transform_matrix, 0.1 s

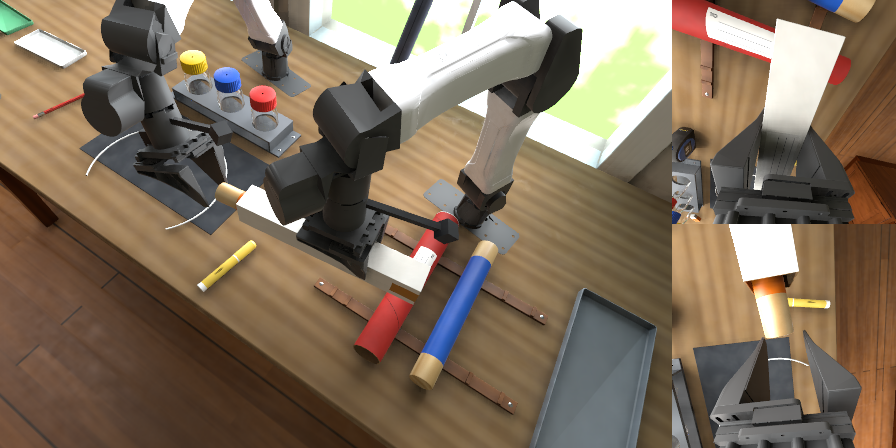R 443 -4 117, 6 43 -90, 94 28 20, 48. L 359 259 128, -1 7 -100, 95 30 1, 44. Camera 620 388 646, -44 -34 -83, -69 71 8
right matrix: -0.336 0.940 0.064 0.443 0.858 0.277 0.433 -0.004 0.390 0.200 -0.899 0.117; gripper: 0.048
left matrix: -0.301 0.954 -0.009 0.359 0.951 0.301 0.066 0.259 0.066 0.011 -0.998 0.128; gripper: 0.044

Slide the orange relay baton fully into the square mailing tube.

right matrix: -0.324 0.944 0.060 0.450 0.850 0.262 0.456 -0.019 0.415 0.199 -0.888 0.113; gripper: 0.018
left matrix: -0.301 0.954 -0.009 0.359 0.952 0.301 0.064 0.259 0.064 0.011 -0.998 0.128; gripper: 0.040
